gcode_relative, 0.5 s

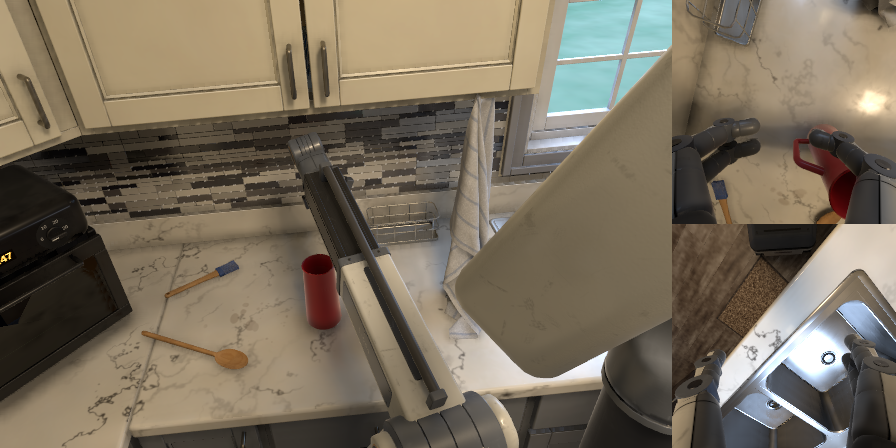R 663 -13 171, 0 0 -100, 0 100 0, 126, tips 0 -75 146, 12 74 147, -12 74 147. L 408 686 178, 21 -2 -98, -46 -88 -9, 48, tips 0 34 132, 12 -31 130, -12 -31 130. Camera -279 15 870, 59 57 -57, 65 -75 -7

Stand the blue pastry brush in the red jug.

T1 G91 G1 X0.1 Y0.4 Z0.0
T2 G91 G1 X-59.3 Y95.9 Z-31.2 A0.2 B4.7 C-16.6 S47.4
T2 M100 (thumb) 0.0 -0.7 -1.9
T2 M100 (index) 0.0 -1.1 -0.1
T2 M100 (middle) 0.0 -1.1 -0.1
